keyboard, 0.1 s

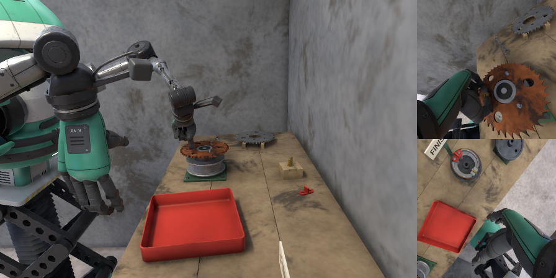R -168 204 454, 6 67 74, -6 74 -66, 96, tips 15 -12 123, 21 106 124, 4 106 125, -13 107 122, -28 104 102. L -83 338 917, 1 100 0, 14 0 -99, 3, tips 18 -34 106, 18 -58 108, 7 -45 63, -10 -43 56, -22 -42 51. Base. Camera 1249, -2 32 95, 100 7 0

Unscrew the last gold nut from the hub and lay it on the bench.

L> d1 w1 e11 z4 thumb 0 1 1 index 0 -1 0
